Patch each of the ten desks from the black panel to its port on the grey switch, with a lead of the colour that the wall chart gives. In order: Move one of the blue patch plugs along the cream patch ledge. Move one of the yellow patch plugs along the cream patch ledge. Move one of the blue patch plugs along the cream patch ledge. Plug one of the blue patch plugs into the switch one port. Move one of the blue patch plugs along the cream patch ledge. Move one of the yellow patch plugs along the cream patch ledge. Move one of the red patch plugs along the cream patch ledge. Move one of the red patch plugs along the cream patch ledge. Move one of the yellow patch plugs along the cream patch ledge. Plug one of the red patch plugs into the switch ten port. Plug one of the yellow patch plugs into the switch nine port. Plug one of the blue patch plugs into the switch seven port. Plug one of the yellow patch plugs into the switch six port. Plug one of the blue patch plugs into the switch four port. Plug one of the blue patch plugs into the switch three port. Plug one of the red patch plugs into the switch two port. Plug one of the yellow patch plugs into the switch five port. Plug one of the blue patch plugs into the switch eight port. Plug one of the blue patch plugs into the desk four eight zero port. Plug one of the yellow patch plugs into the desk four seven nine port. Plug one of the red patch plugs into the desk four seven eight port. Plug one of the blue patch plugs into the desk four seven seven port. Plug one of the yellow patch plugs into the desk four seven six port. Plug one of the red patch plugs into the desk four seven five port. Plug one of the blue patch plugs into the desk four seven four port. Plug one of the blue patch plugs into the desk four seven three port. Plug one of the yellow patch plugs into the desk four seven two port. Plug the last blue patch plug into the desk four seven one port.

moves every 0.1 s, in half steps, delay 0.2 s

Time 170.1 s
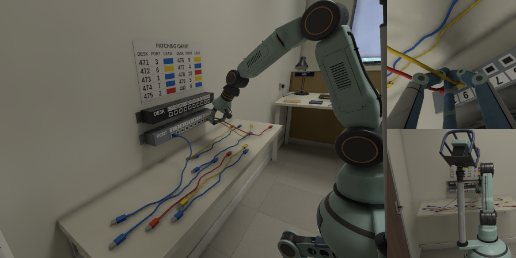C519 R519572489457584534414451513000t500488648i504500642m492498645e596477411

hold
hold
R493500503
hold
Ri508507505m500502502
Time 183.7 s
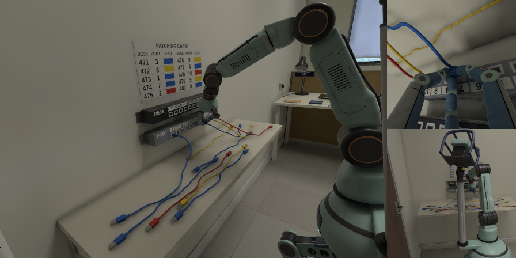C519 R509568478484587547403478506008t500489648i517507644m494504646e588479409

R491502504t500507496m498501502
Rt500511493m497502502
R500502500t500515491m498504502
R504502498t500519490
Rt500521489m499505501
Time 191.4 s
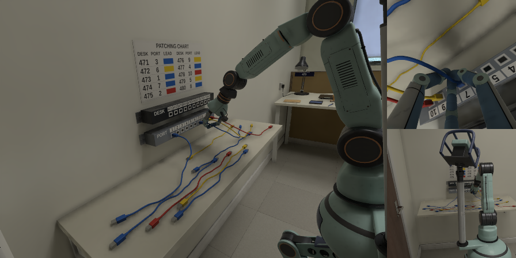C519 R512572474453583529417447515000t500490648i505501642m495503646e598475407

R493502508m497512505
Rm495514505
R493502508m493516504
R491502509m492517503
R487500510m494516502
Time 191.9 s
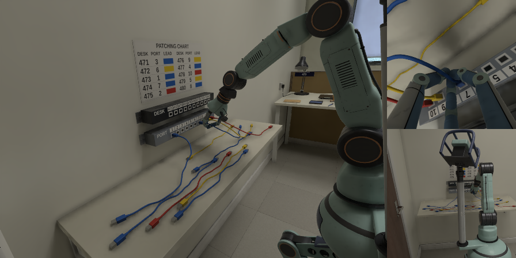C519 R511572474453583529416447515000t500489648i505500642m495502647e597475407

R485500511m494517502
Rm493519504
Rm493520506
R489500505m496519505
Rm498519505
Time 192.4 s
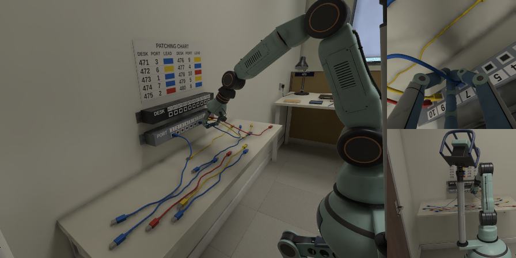C519 R511572475453583529416447515000t500490648i504501642m493503645e597476408

R490500507m500518504
Rm500518504
hold
Rm497519505
Rm496520505
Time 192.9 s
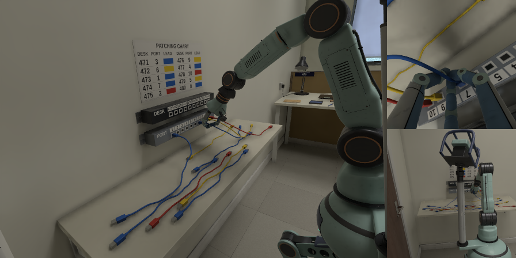C519 R511572476453583530416447515000t500490648i505500642m494503646e596476408

Rm495521505
Rm493522504
Ri506506505m494521505
Ri510508503
hold
Ri509506501
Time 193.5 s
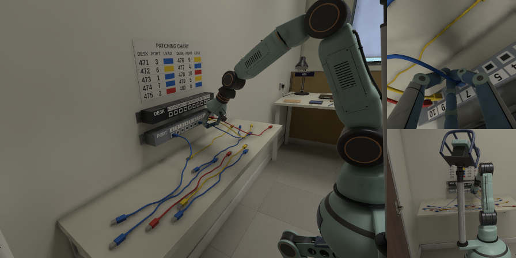C519 R511572476453583530416447515000t500490648i506501643m494503646e596476408

Ri511507502
Ri511507502
Ri508505501
hold
hold
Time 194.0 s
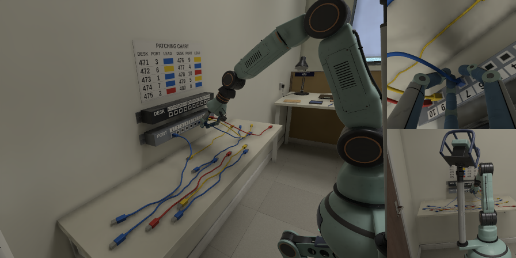C519 R511572476453583530416447515011t500490648i522513647m494502647e596476408

hold
R503498503m494521504
R514492502500500500500
R518468501m494517503
R514446498500498500500m494508503
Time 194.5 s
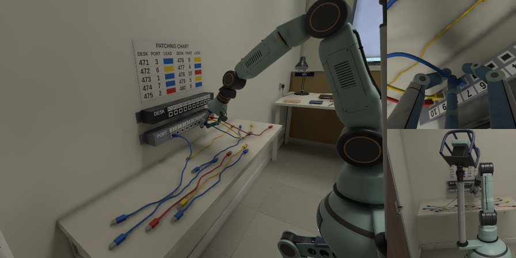C519 R513572476453583529416447516017t500492647i526515647m494509648e598475407

R508446490502488499500m497498501
R495472480503478497500m502487498
R484490474502472495500m504489497
R480498472502468495500m504493497
R480500472502466495500
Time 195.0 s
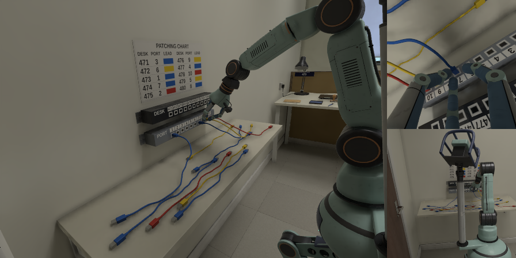C519 R513562473451584525414449505018t500492647i526515647m490508649e602473403

R480500470504466494500
R480502470504466494500
R479500468503464497500
R480500470503466497500
R480502470505466496500
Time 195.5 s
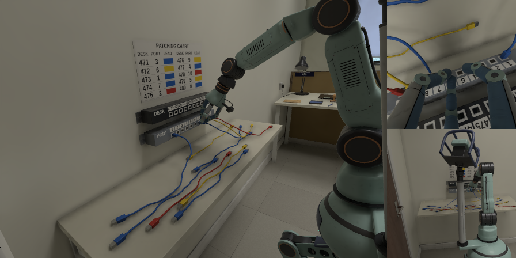C519 R508562464450586512415454476015t500492647i526515647m492504647e600474404

R478502471505466498500
R478500471505466498500
R479500468505466498500
R479502468505466498500
R480504470505464498500
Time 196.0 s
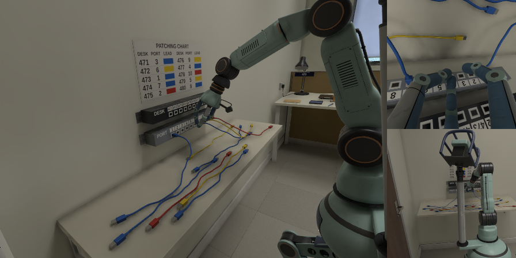C519 R502562455451587500426459447015t500492647i526515647m492504647e597475406

R481506473505466498500
R483510477506466499500
R485514481506466499500
R489520485506464499500
R491528489504464500500
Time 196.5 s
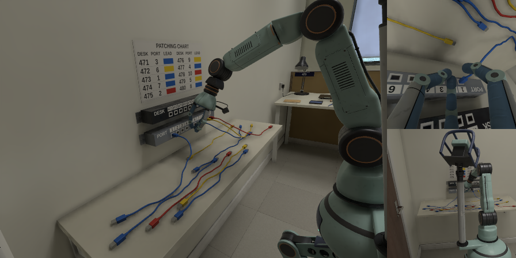C519 R497564447454588490447464423015t500492647i526515647m492504647e593477408

R493530494505466502500
R495534498507466501500
R497536499507466501500
R496538500505468502500
R489540505503476501500
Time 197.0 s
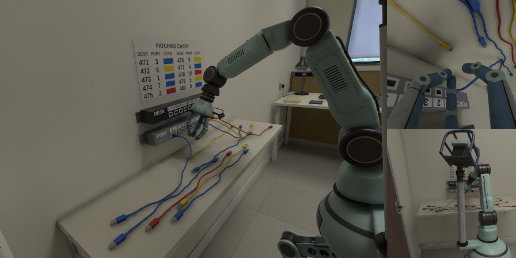C519 R495572445459589481476469408015t500492647i526515647m492504647e587481412

R483542512503484501500
R482538515503492501500
R483526512
R492514506
hold
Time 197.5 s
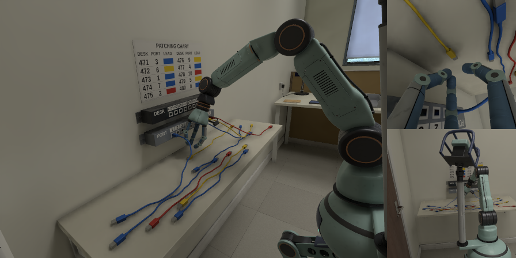C519 R492583447462589476492472404015t500492647i526515647m492504647e580486418

R500500500
hold
R498502501
R498514501500496500500
R496528502500492500500
R495540502500490500500
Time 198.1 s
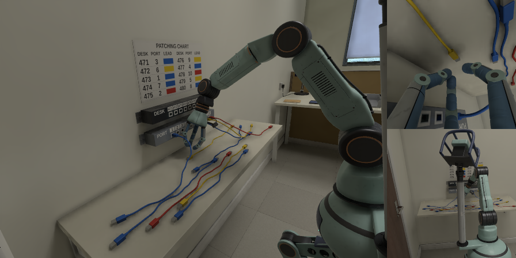C519 R491584447462589477492472404015t500492647i526515647m492504647e578488419

R495546504502488499500
R499540503501492497500
R504528498498498496500
R513514490495500494500
R523506483493500490500
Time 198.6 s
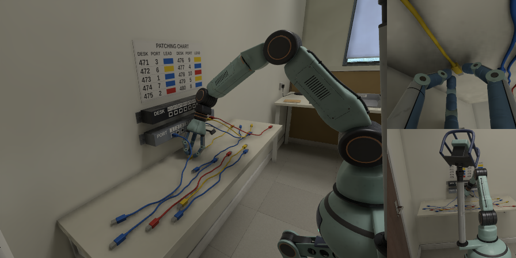C519 R490595448465590474500472404015t500492647i526515647m492504647e573493422

R527502481492500488500
R527500481491500489500
R521500484491500491500
R515502489494500492500
R508502494
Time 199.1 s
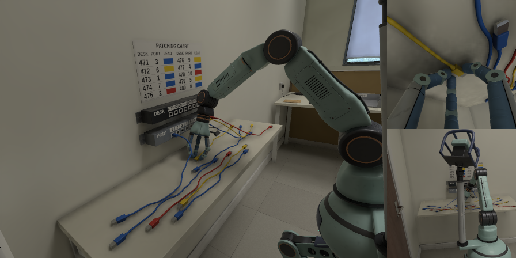C519 R496596443473591467497465406015t500492647i526515647m492504647e574492422

hold
hold
Rt500500499
R502500499500498500500
R503500501500492500500
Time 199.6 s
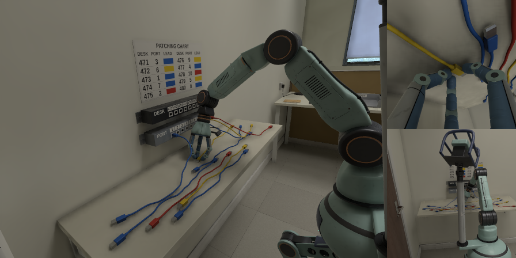C519 R498596442476591466496464407015t500492647i526515647m492504647e574492422

R502500504500486500500
R500502504500488500500t500500501
hold
hold
hold
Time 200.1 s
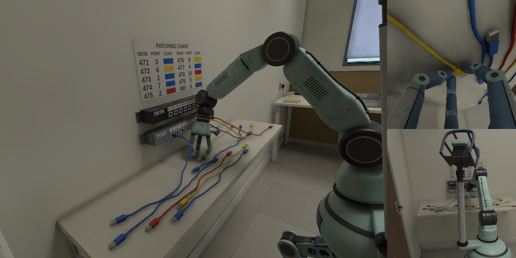C519 R498596443479591464503464407015t500492646i526515647m492504647e573494423

Ri491495499
Rt500499500i487492497
Ri483490492
Rt500498500i483490491
Ri484489491m501500499
Rt500500501i486487490m503501498
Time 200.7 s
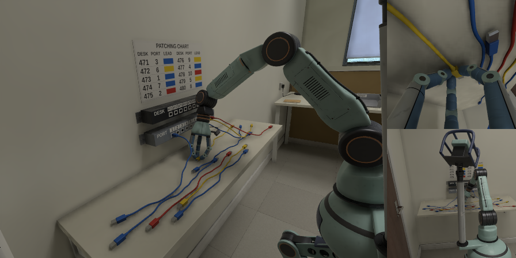C519 R498596443479591464503464407010t500492647i518512646m492504647e573494423

Rt500502500i487486490m505503497
Rt500504500m507504497
Rt500506499m508505497
Rt500507498m509504498
hold
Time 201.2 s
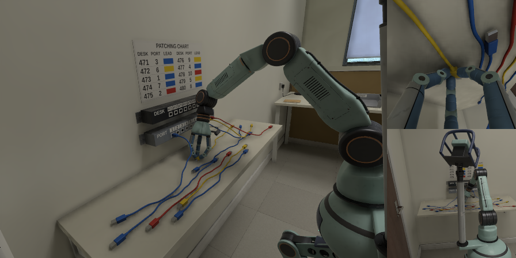C519 R499596443479591464503464407009t500490647i515510644m492504646e573494423

hold
hold
R500498500
R498492501
R498482501
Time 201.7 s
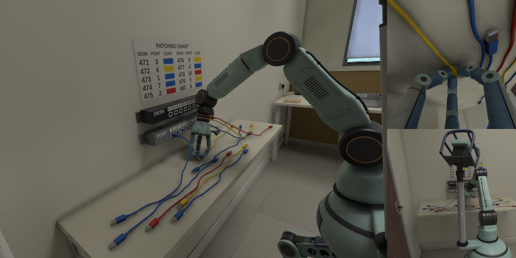C519 R499596443479591464503464407008t500492648i517510644m494506647e573494423

R501472502t500502497m498497500
R502464504500506500500t500503495m497496500
R504462509501514502500t500505493m497496500
R507470516501522502500t500510493m499500501
R507478521502530504500t500515493m501504501
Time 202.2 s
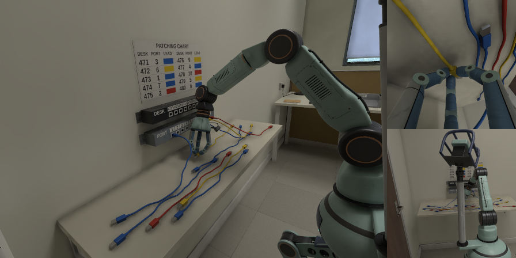C519 R498590443478591464501464407009t500488648i516508643m492502646e575491422

R508482523502534504500t500519493m503508501
R511482524502536504500
R511482524503536503500
R510484522503534501500t500500501m502499499
R510482522503536501500t500498501m503497498
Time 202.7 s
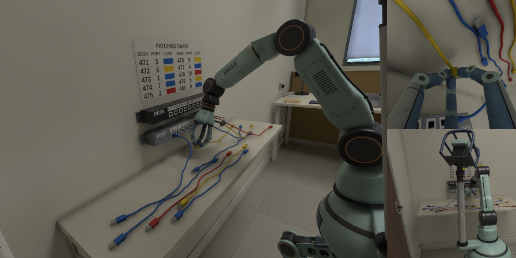C519 R500584449466590474476465410008t500492646i516511644m492505647e582486419

R510482522505536502500m504497498
R510482522505534502500t500504498m505499498
R509484520505534502500t500510495m506501498
R508486518505536502500t500514492m507504498
R507484516506534504500
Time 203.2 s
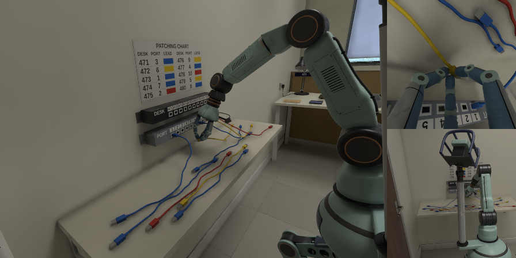C519 R503579456458590489449467421010t500487649i516507643m492502647e588481414

R510484517506534504500
R509484516505536502500t500504499m500501500
R507484516506536499500t500506499m499501500
R508486514506534499500t500508499
R508486514507534501500t500512496m501503500
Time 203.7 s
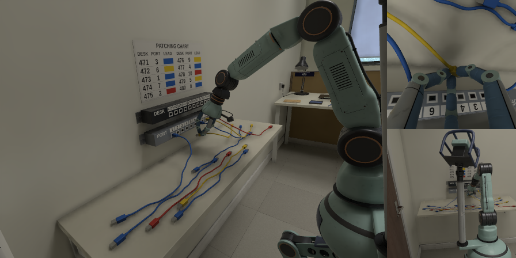C519 R505575461455589508426468441008t500490647i517508644m493503647e594477409

R507484515507536501500t500514494m502504501
R506486513506536499500t500515491m504504500
R504488514506536499500
R503490512506536499500
R501490508505536498500t500499499m500497499
